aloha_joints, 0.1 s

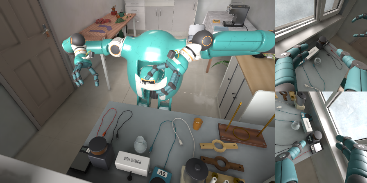R joints 14 86 27 138 94 -64 65, 387 -250 403, 66 46 -60, 75 -31 58, 82, tips 0 -51 146, 12 48 147, -12 48 147. L joints 109 85 -69 130 -79 45 -56, 414 73 461, 48 -64 -60, -74 -66 12, 76, tips 0 51 146, 12 -42 147, -12 -42 147. Torso joints 482. Base. Camera 881 147 828, -73 -23 -65, -26 96 -5
[1.904, 1.490, -1.199, 2.265, -1.383, 0.781, -0.977, 0.60, 0.000, 0.051, 0.146, 0.012, -0.042, 0.147, -0.012, -0.042, 0.147, 0.237, 1.509, 0.477, 2.402, 1.637, -1.115, 1.126, 0.65, 0.000, -0.051, 0.146, 0.012, 0.048, 0.147, -0.012, 0.048, 0.147, 0.482, 0.000, 0.000, 0.000]

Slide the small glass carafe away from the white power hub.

[1.881, 1.448, -1.244, 2.257, -1.411, 0.868, -0.900, 0.46, 0.000, 0.042, 0.146, 0.012, -0.030, 0.147, -0.012, -0.030, 0.147, 0.277, 1.515, 0.351, 2.407, 1.625, -1.044, 0.956, 0.55, 0.000, -0.041, 0.146, 0.012, 0.035, 0.146, -0.012, 0.035, 0.146, 0.482, 0.000, 0.000, 0.000]
